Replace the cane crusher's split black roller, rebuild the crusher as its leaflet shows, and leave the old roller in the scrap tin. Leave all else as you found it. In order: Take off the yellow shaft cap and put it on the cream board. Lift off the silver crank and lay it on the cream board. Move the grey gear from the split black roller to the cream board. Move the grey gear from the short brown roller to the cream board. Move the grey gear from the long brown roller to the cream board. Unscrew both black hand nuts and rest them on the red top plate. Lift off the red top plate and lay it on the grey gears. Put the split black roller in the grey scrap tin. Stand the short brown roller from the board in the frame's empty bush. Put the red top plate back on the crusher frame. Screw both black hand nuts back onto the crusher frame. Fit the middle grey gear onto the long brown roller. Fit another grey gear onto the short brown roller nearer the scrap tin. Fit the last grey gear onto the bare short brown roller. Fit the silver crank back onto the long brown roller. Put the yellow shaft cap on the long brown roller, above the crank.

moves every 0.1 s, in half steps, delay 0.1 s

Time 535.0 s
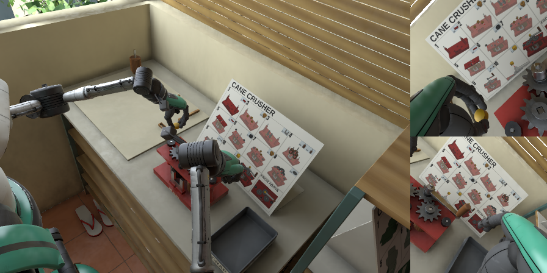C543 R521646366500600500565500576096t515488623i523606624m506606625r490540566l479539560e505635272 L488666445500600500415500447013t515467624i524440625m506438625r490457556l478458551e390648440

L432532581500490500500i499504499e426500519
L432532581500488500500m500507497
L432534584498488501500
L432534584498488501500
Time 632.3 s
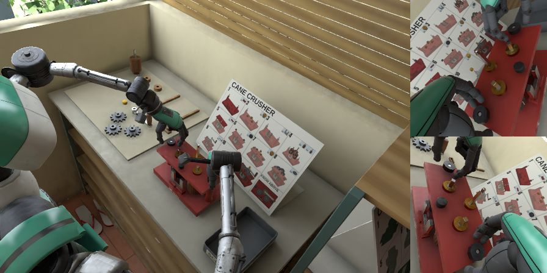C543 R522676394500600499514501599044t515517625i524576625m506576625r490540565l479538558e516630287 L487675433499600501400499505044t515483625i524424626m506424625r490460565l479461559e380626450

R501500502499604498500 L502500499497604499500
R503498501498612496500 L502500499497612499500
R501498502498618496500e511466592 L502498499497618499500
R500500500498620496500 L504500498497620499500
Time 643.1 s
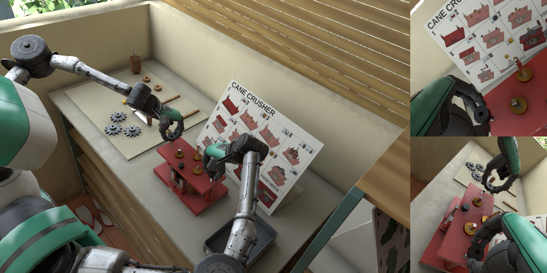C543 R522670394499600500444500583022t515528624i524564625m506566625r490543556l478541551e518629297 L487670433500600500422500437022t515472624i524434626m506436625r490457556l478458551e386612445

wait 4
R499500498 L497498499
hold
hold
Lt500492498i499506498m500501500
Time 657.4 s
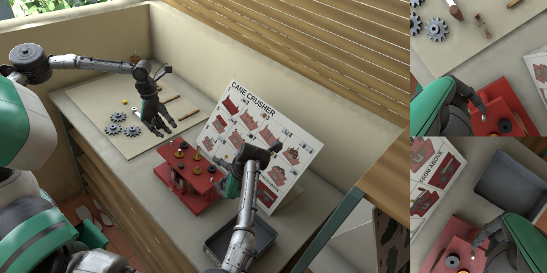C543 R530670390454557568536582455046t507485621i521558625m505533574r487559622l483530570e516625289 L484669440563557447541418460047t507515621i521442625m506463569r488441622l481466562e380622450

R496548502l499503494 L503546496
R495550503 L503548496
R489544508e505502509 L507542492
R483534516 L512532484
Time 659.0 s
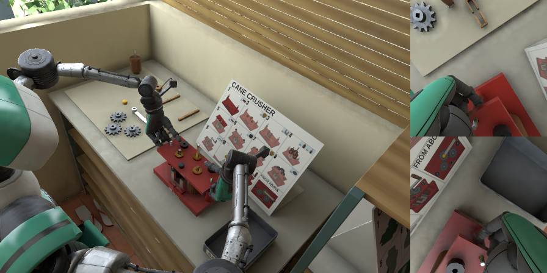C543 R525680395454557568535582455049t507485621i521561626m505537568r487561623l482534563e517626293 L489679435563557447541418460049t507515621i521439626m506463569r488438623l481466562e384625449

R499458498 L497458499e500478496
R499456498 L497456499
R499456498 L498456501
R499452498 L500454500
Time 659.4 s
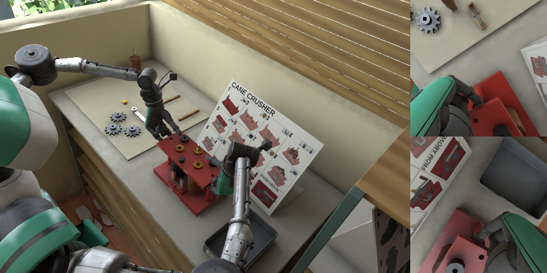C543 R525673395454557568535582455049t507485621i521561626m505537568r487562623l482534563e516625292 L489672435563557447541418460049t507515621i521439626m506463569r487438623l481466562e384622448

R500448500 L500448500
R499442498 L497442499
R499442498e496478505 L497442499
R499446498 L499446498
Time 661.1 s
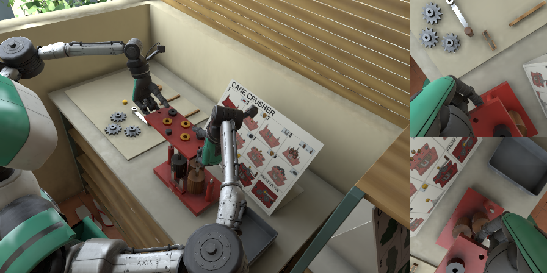C543 R510656411454558568536582455049t507485621i521561626m505537568r487562623l482534563e515614307 L474655452563557447541418460049t507515621i521439626m506463569r488438623l481466562e371618450

R426496574e487476573 L425496572
R425496572i500496499 L425498572
R423496573 L426498574i500504499e456508503
R423498573 L426498574e462506500
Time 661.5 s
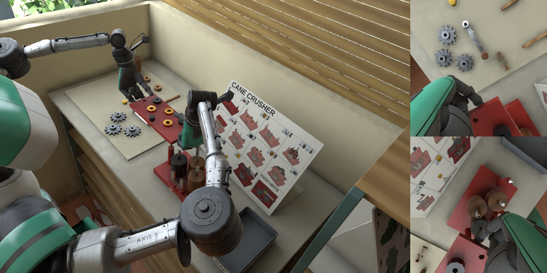C543 R495656427454558567536582454049t507485621i521561626m505537568r487562623l482534563e512610322 L459655467563557447541418460049t507515621i521439626m506463569r487438623l481466562e360620451

R424496575 L426496574e465504498
R423498573501500502500 L426498574e470508500
R423498573 L426496574e475506500
R424502570 L426502574
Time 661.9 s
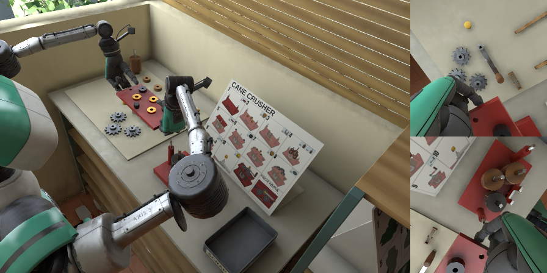C543 R482656440454558567535582454049t507485621i521561626m505537568r487562623l482534563e507609335 L446655480563557447541418460049t507515621i521439626m506463569r488438623l481466562e354621451

R424506570 L427508571
R426524565 L428526566
R429542558e453516566 L431540557
R438560545e462520552 L438560545
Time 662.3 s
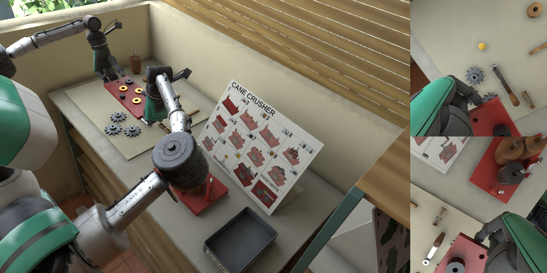C543 R467660455454558567535582454049t507485621i521561626m505537568r487562623l482534563e498610351 L431659495563557447541418460049t507515621i521439626m506463569r488438623l481466562e350624451

R446570531e472522540 L447572533
R458574518 L458576520
R465574512 L466574513
R469570510 L472570511
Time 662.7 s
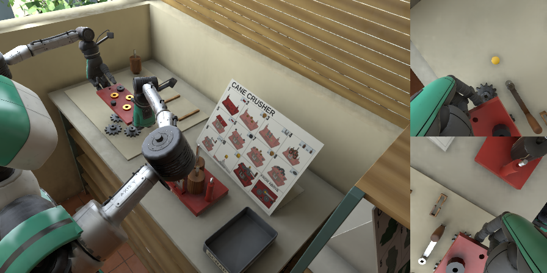C543 R457675462454558568535582454049t507485621i521561626m505537568r487562623l482534563e491615360 L421674501563557447541418460049t507515621i521439626m506463569r488438623l481466562e345629451

R471570509 L471570509
R476566506 L476566506e494516501
R486558503 L484560504e498512501
R495550498 L493550499
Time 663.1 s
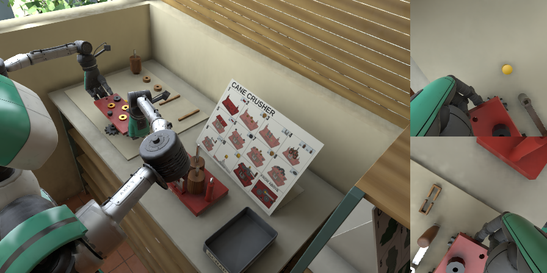C543 R452690464454558568535582455049t507485621i521561626m505537568r487562623l482534563e489622365 L416689504563557447541418460049t507515621i521439626m506463569r488438623l481466562e343634451

R498540496 L496542497
R498532496e496510505 L499530498
R499524498 L499522498
R499518498 L499518498
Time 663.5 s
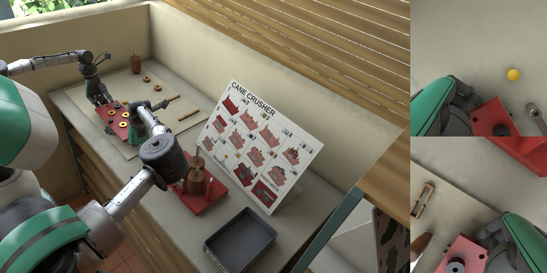C543 R451698464454557568535582455049t507485621i521561626m505537568r487562623l482534563e488627366 L415697504563557447541418460049t507515621i521439626m506463569r488438623l481466562e343637451

R501516497 L499516498
R501508497 L501508497
Ri500499500 Li500501500
hold
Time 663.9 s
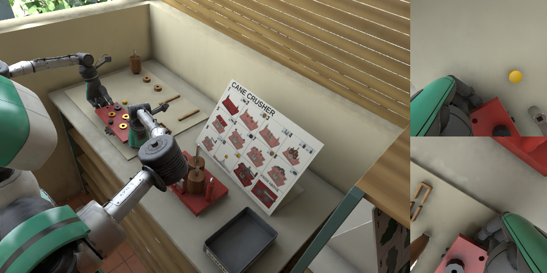C543 R451701464454557568535582455047t507485621i521558625m505537568r487559622l482534563e487628367 L415700504563557447541418460047t507515621i521442625m506463569r488441622l481466562e344638451

hold
hold
R508500489 L490498510
R516498480 L481496519
R523488476 L480488522
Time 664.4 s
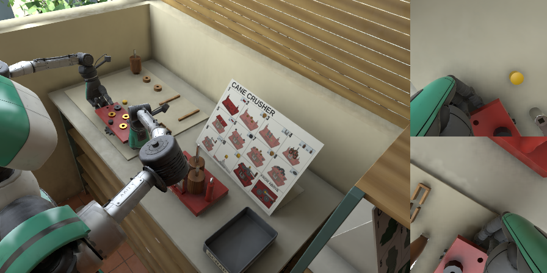C543 R452701463454558568535582455048t507485621i521558626m505537568r487559622l482534563e488628367 L414700505563557448541418460048t507515621i521442626m506463569r488441622l481466562e344638451

R519472481 L484474517
R511450487 L490450512
R503434494e506466486 L494434506
R502436499e500468491 L498436501
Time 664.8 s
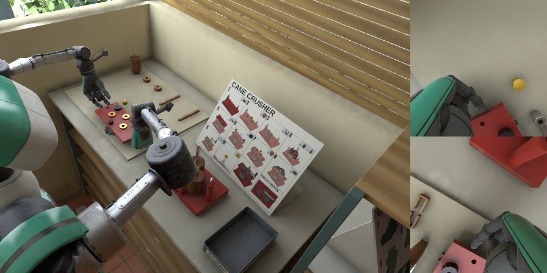C543 R456693459454557568535582455048t507485621i521558626m505537568r487559622l482534563e492623362 L411692508563557448541418460048t507515621i521442626m506463569r488441622l481466562e344636451

R500452500e500476491 L500452500
R500476500 L500474500
hold
R500498500
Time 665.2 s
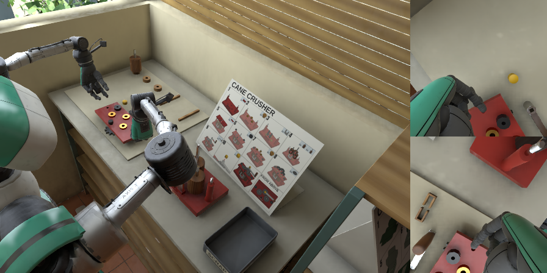C543 R456686459454557568535582455048t507485621i521558626m505537568r487559622l482534563e492619361 L411685508563558448541418460048t507515621i521442626m506463569r488441622l481466562e344634451

L500498500
hold
hold
R500496500498494496500 L500496500503508501500
R500494500498486492500 L500494500508514502500
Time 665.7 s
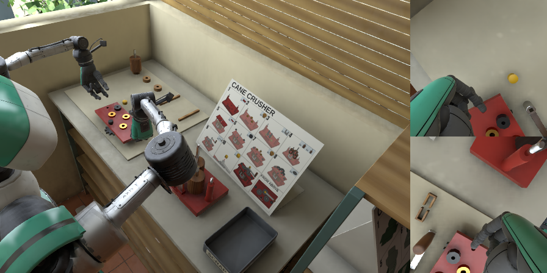C543 R456686459454558567536581455048t507485621i521558626m505537568r487559622l482534563e492619361 L411685508562558447541419459048t507515621i521442626m506463569r488441622l481466562e345634451

R497488499496478488500 L499488498513522502500
R499486498494472485500 L499486498515528503500
R497484499495468482500 L499484498518534504500
R497486499495468482500 L501484497519534506500e498484496
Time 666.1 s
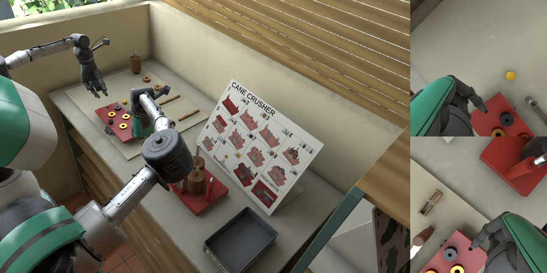C543 R455684459448565556552576460048t507485621i521558626m505537568r487559622l482534563e490619363 L410683508550565443534424444048t507515621i521442626m506463569r488441622l481466562e345633451

R497484499494468480500 L499482498518534504500e495486496
R497482499494468480500 L498482496518534504500e493484495
R495482498494468480500 L498484496520534503500e493492499
R495484498492468481500e484506513 L500484496520534503500e492492498
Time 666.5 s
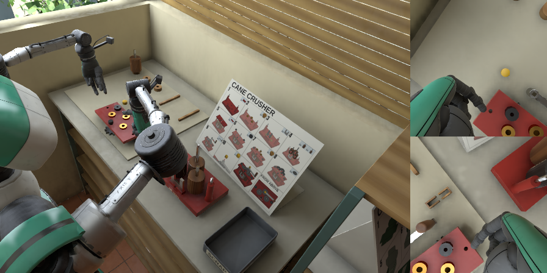C543 R455682458447573543567567469048t507485621i521558626m505537568r487559622l482534563e487618365 L410681508536573442522433430048t507515621i521442626m506463569r488441622l481466562e344630451

R495484498492468481500e485514515 L500486496518534504500
R496486500493466483500e490518510 L500484496518534504500
R496484500495466482500e486510512 L501484497520534503500
R495484498494468480500e484512513 L500484496520534503500
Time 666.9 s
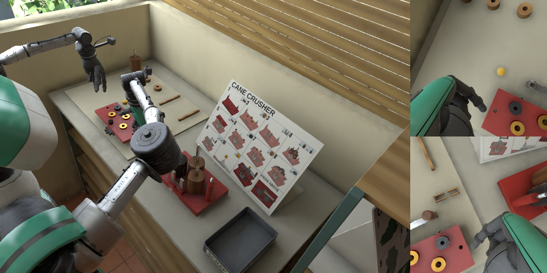C543 R454679457448581526581557484048t507485621i521558625m505537568r487559622l482534563e483619368 L409678507520581445505443418048t507515621i521442626m506463569r488441622l481466562e342629450

R492484498494468480500e484512513 L497484495518534504500
R495484498495468482500e486510512 L497484495518532504500
R495486498495468482500e486510512 L500484496518532504500
R495484498494468480500e483508511 L502482495520534503500
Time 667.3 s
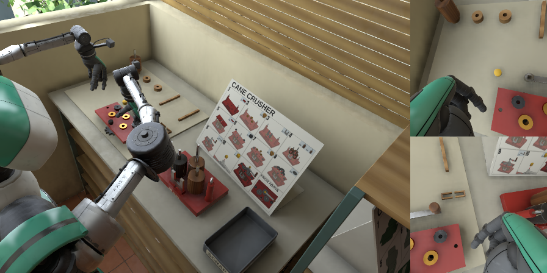C543 R453676456456589510590544504048t507485621i521558625m505537568r487559622l482534563e480622370 L408675507504589455485456411048t507515621i521442626m506463569r488441622l481466562e339628449

R495486498494468480500e483508511 L499486494521534505500
R493486499495468482500e485506510 L497484495520534503500
R493486499495468482500e486502508 L497486495518532504500
R492488498493470483500e484492504 L499486494515532503500
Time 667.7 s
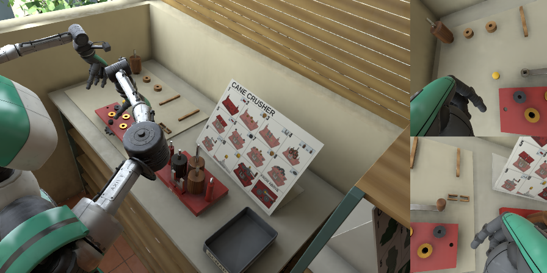C543 R452673456467594497592533523048t507485621i521558626m505537568r487559622l482534563e477623372 L407672506493595469465468412048t507515621i521442626m506463569r488441622l481466562e335628448

R495488498495476487500e488490502 L500488496514526504500
R496492497497484490500 L498492496510518502500
R497496499499492494500 L498496496
hold
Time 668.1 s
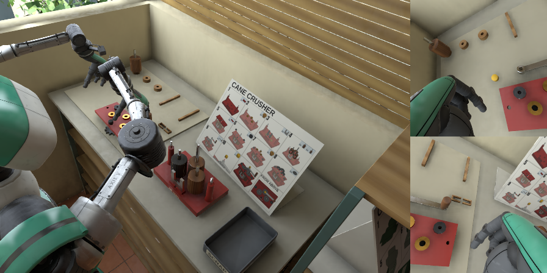C543 R452672455475596491590527533048t507485621i521558626m505537568r487559622l482534563e475622373 L407671506487596477454474415048t507515621i521442626m506463569r488441622l481466562e333627447

L500498500500500500500
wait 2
Ri500503501m500500501
Rt502501501i501514503m500501513r500496497
Rt505502501i501531502m500513537r502483483l499501499
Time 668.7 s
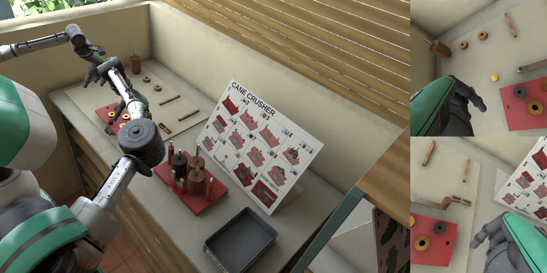C543 R452672455476597491591526533049t507485621i521560626m505537569r487559622l482534563e474622373 L407670506487596477453474416048t507515621i521442626m506463569r488441622l481466562e333628447

Rt507503502i502539499m500548553r503479464l499502499
Rt506502501i502532495m501560541r501488454l499503500
Ri501517496m501549516r500499465l499503500
Rm501529501r500503483l499503499
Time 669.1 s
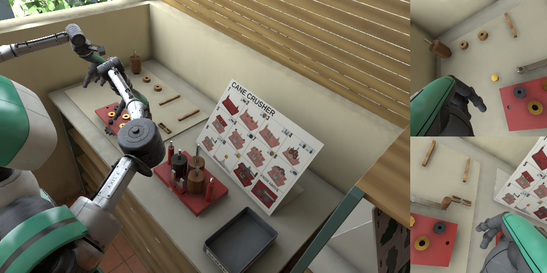C543 R452672455476597491591526533086t514487623i523599626m506578624r490537584l481536562e474622373 L407671506487596477453474416048t507515621i521442626m506463569r488441622l481466562e333628447

Rl499501499
Rm500506500r500500498l500501499
Rr500500498
Rl500501499
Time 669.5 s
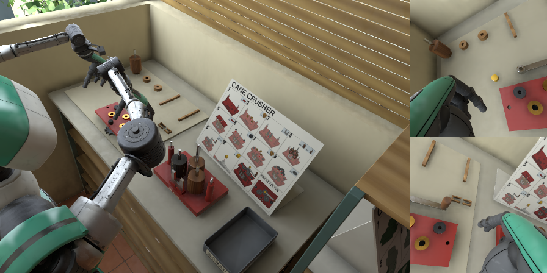C543 R452672455476597491591526533096t515488623i524606624m506606625r490540566l479539560e474622373 L407671506487596477453474416048t507515621i521442626m506463569r488441622l481466562e333628447

Li500498500
Lt502499501i500488503m500499511r500504498
Lt505498501i501471503m499489534r501516485l500499499
Lt507497502i502461499m500457552r502521466l499498499
Li502467496m497437542r503513454l499497500
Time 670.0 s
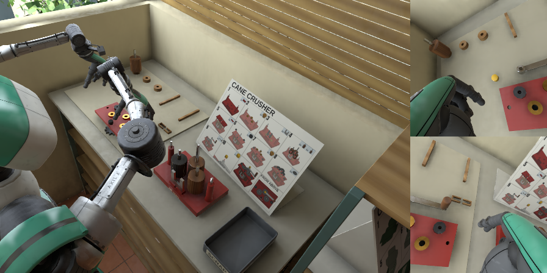C543 R452672455476597491591526533096t515488623i524606624m506606625r490540566l479539559e474622373 L407671506487596477453474416066t512513622i522413629m504451606r489458604l481465562e333628447

Lt503499501m499448520r501503466l498497500
Lm504469502r500499483l499497499
Lt501500500l499499500
Lr500500498l500499499
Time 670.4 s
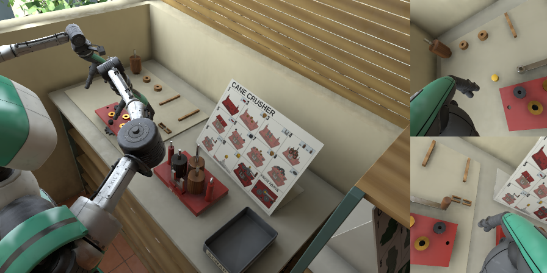C543 R452672455476597491591526533096t515488623i524606624m506606625r490540566l479539559e474622373 L407671506487596477453474416096t515512623i524395624m506395625r490461569l479462561e333628447

Lr500500498
hold
Lr500499499l500500499
Lr500499499
hold
Lr500499499
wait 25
R503498496500498500500t500502501i500499500
R519494485502494499500t500512502i500494501m500494500 L502492499
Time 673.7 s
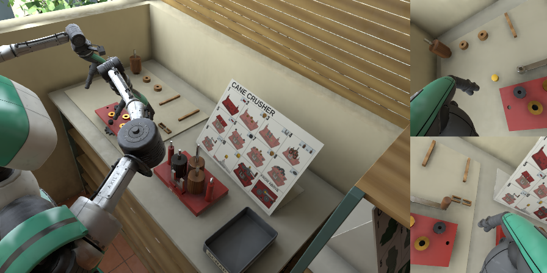C543 R452672455476597491591526533096t515488623i524606624m506606625r490540566l479539559e474622373 L407671506487596477453474416096t515512623i524395624m507394625r490460566l479461559e333628447

R539490470504488495500t500516502i500489501m500488500 L502482499
R562486451507480492500i500486501m500488500 L502468499
R578482438508476489500t500503500i500495500m500489500e593476428 L499460498
R588478430509474486500t500502500i500496500m500495500e593478416 L499452498
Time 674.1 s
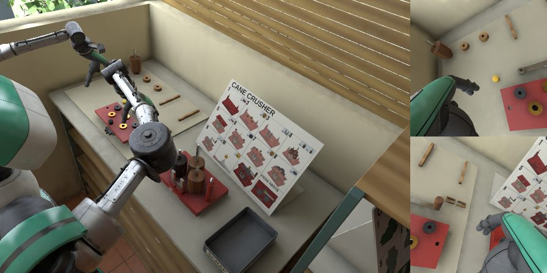C543 R461670448481598492588521544075t515503625i524592626m506594625r490540566l479539559e489619363 L407666506487596477453474416096t515512623i524395624m507394625r490460566l479461559e334626447

R588478428509472486500t500504500i500499500m500499500e588480405 L502446499
R588478428507472487500t500520499i499492500m500494499r500501498l500500498e579488401 L503442501
R591480429507472487500t500501500i500499500m500498500r500501500l501500500e572494393 L500444500
R589480430508472489500t500495500m501500500r500500501l500500501e562502392 L500448500
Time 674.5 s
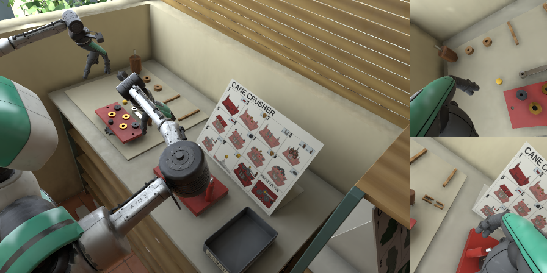C543 R477666435490599495580511558065t515509625i523589626m506590625r490540565l479539559e502616349 L407657506487596477453474416096t515512623i524395624m507394625r490460566l479461559e335624447

R583486431508474489500t500490500m500502501e552510393 L500462500
R563496448506480490500m500501500e536512415 L501468502
R541512467503488494500e521514446 L500478500
R519516485501494497500 L498488501
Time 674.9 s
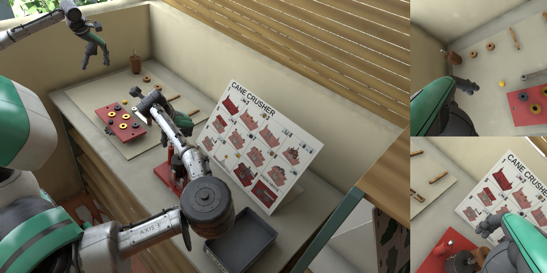C543 R493664422498600500569501572069t515505625i524590626m506589626r490540566l478539560e513617328 L407649506487596477453474416096t515512623i524395624m507394625r490460566l479461559e337621447

hold
hold
hold
hold
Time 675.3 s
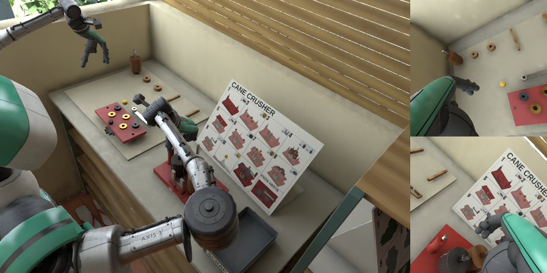C543 R495666420500600500567500574070t515504625i524590626m506589625r490540566l478539560e514619324 L407647506487596477453474416096t515512623i524395624m507394625r490460566l479461559e338621447

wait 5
R499518498
R499536498
R501550497
R501552497
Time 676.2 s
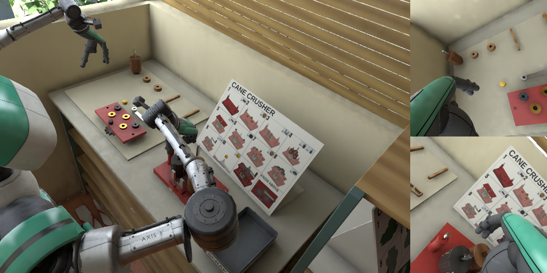C543 R495669420500600500567500574070t515504625i524590626m506589625r490540566l478539560e515620325 L407647506487596477453474416096t515512623i524395624m507394625r490460566l479461559e338621447

R501554497
R501552497e502514504
R499550498
R499542498
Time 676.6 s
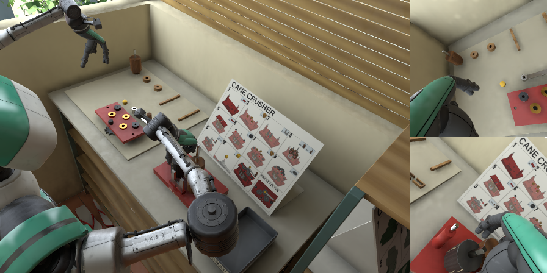C543 R496680420500600500567500574070t515504625i524590626m506589625r490540566l478539560e516624325 L407647506487596477453474416096t515512623i524395624m507394625r490460566l479461559e338621447

R499526498
hold
hold
hold
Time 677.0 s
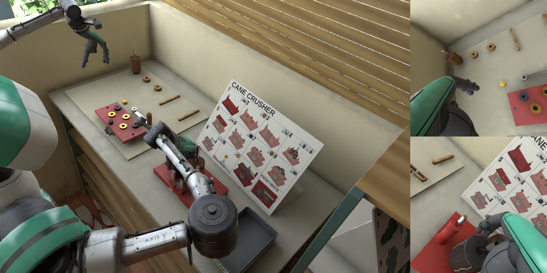C543 R496686420500600500567500574070t515504625i524590626m506589625r490540566l478539560e516626325 L407647506487596477453474416096t515512623i524395624m507394625r490460566l479461559e338621447

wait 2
Rt500502500i500498500m500497500
Rt500503500i500496500m500495500
Rt500503500m500495500
Rt500503500i500496500m500495500
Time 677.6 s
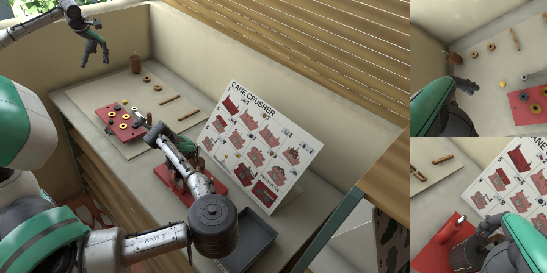C543 R496686420500600500567500574064t515507625i524586626m506585625r490540566l478539560e516626325 L407647506487596477453474416096t515512623i524395624m507394625r490460566l479461559e338621447

Rt500503500i500496500m500495500
Rt500503500i500496500m500495500
Rt500503500i500496500m500495500
Rt500504500i500495500m500501500
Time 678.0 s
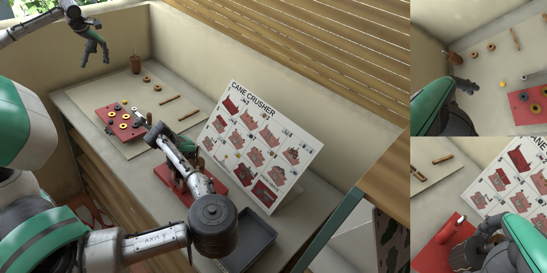C543 R496686420500600500567500574056t515510625i523582626m506580625r490540566l478539560e516626325 L407647506487596477453474416096t515512623i524395624m507394625r490460566l479461559e338621447

Ri500495500m500502500
Rt500504500i500495500
Rt500500499i500499500m500499500
Rt500510499i500495499m500494499r500500498l501500499
R500498500t501520497i499490498m500489498r500500497l501500497
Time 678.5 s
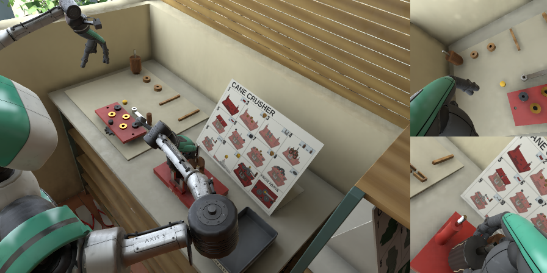C543 R496686420500600500567500574053t515512625i524579626m506581625r490540566l478539560e516626325 L407647506487596477453474416096t515512623i524395624m507394625r490460566l479461559e338621447

R500490500t502526496i499486498m500488497r500500497
R500478500r500500497l501500497
R500462500t502527495i498485498m500487497r500500497
R500452500r500500497l501500498
